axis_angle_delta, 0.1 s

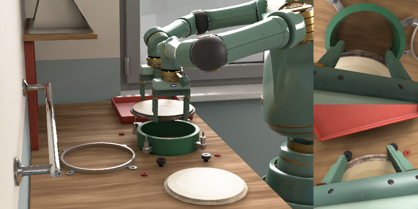R 524 -17 99, 1 -1 -100, -94 -35 0, 84. L 449 187 99, 0 1 -100, 94 35 1, 86. Base. Camera 277 1728 583, 13 -95 -28, -99 -14 0

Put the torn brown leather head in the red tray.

right position: 1.4 -4.5 0.0; rotation: 0.64 0.74 -0.21 0.5; gripper: 8.4
left position: 1.5 -5.2 0.1; rotation: -0.79 -0.48 -0.39 0.9; gripper: 8.5
base: 0.0 0.0 0.0
